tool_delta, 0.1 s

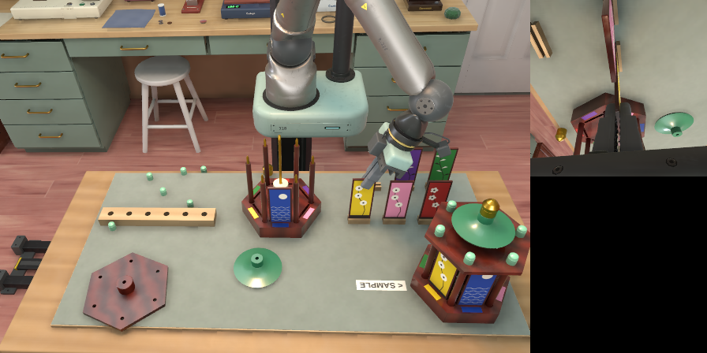R 190 682 720, -42 91 2, -5 0 -100, 3. Camera 820, -3 67 74, 100 4 0

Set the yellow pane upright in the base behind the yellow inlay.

R492501483500500500497
